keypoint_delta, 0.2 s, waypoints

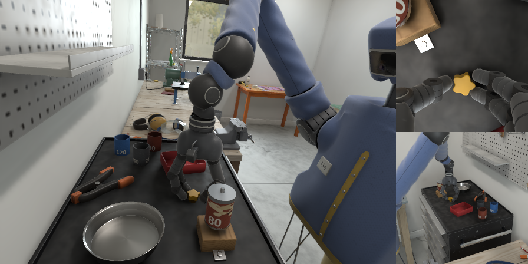R 28 359 493, 1 100 0, -95 1 32, 29, tips 0 -27 176, 15 25 177, -15 25 177. Camera 385, 4 36 93, 99 -10 0

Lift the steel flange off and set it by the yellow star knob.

R500491501528499490473500509t500485500i500515501m500515501
